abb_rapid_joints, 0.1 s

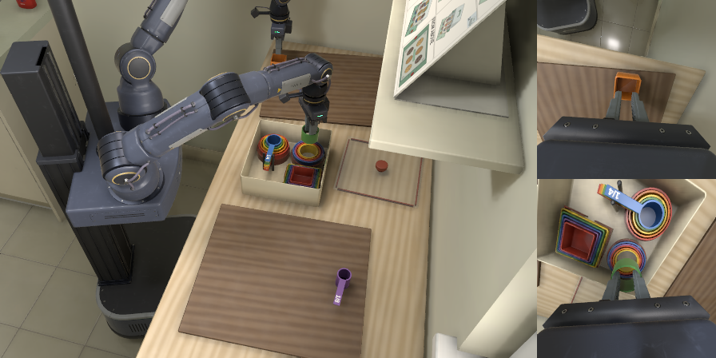R joints -10 56 21 62 -37 76 25, 582 -39 130, 0 0 -100, -20 98 0, 23. L joints 20 41 -4 68 -17 65 -30, 541 441 92, 0 0 -100, 24 97 0, 17. Torso joints 534. Base. Camera 351 -1082 1143, 6 65 -76, 100 -10 0
T_ROB_R: MoveAbsJ [-10.0,55.9,21.2,62.3,-37.0,76.1,24.9], vmax, fine, tool0;
T_ROB_R: g_MoveTo 22.7;
T_ROB_L: MoveAbsJ [19.9,40.6,-4.4,67.6,-17.0,64.6,-30.3], vmax, fine, tool0;
T_ROB_L: g_MoveTo 17.4;
Set_torso [533.8];
Set_base [0.0,0.0,0.0];

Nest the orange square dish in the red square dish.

T_ROB_R: MoveAbsJ [-10.1,56.1,21.2,62.2,-37.0,75.9,24.9], vmax, fine, tool0;
T_ROB_R: g_MoveTo 25.5;
T_ROB_L: MoveAbsJ [19.8,40.7,-4.5,67.9,-17.2,64.2,-30.2], vmax, fine, tool0;
